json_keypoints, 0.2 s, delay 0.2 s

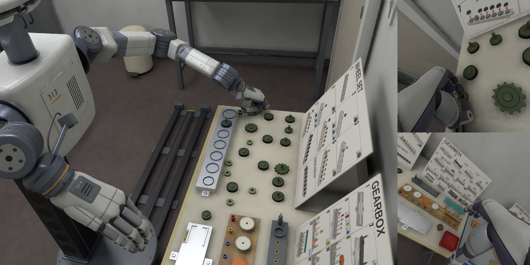R 460 -362 336, 0 0 -100, 100 0 0, 96, tips 15 -12 123, 21 106 124, 4 106 125, -13 107 122, -28 104 102. L 599 396 -4, 0 0 -100, -87 -50 0, 9, tips 17 -30 107, 18 -64 108, 6 -43 74, -10 -40 66, -22 -39 59. Base. Camera 747 -654 872, -26 70 -67, 96 26 -9
{"right": {"points": [459.5, -362.4, 455.7, 401.6, -362.4, 335.7, 517.6, -362.3, 335.7], "thumb": [14.9, -12.0, 123.1], "index": [21.1, 105.6, 124.2], "middle": [3.9, 106.3, 125.3], "ring": [-12.5, 106.7, 121.6], "little": [-28.1, 104.3, 102.2]}, "left": {"points": [598.5, 396.5, 115.8, 586.1, 389.0, -4.2, 611.4, 403.5, -4.2], "thumb": [17.2, -29.7, 106.5], "index": [17.6, -64.4, 107.6], "middle": [6.1, -43.4, 74.1], "ring": [-10.1, -40.2, 65.9], "little": [-21.5, -39.2, 59.4]}, "base": [0.0, 0.0, 0.000]}

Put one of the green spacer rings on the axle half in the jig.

{"right": {"points": [459.7, -362.2, 455.6, 401.7, -362.2, 335.6, 517.7, -362.1, 335.6]}, "left": {"points": [598.3, 396.5, 115.0, 589.8, 391.3, -5.0, 607.2, 401.2, -5.0], "thumb": [18.2, -34.1, 104.3], "index": [18.6, -58.1, 105.6], "middle": [6.1, -43.4, 71.1], "ring": [-10.1, -40.2, 62.9], "little": [-20.5, -39.2, 56.4]}, "base": [0.0, -0.1, 0.000]}
